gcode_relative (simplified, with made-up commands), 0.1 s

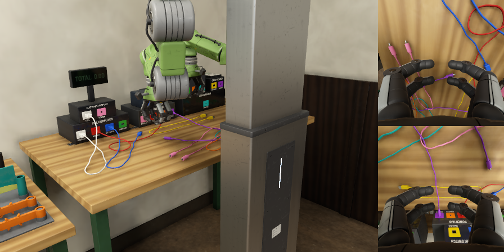R 423 -188 145, 0 0 -100, 0 100 0, 24, tips 18 -20 130, 18 20 130, -18 20 130, -18 -20 130. L 333 72 101, 0 0 -100, 100 9 0, 23, tips 18 20 131, 18 -20 131, -18 -20 130, -18 20 131. Base. Camera -659 764 477, 72 -62 -31, -66 -75 -2

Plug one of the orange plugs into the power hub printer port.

T1 G91 G1 X-0.5 Y0.5 Z-0.2 A0.2 B-0.3 C-0.5 S24.4
T2 G91 G1 X0.0 Y0.0 Z0.0 A-0.2 B0.0 C0.0 S23.4
M100 (base) 0.0 -10.4 0.0
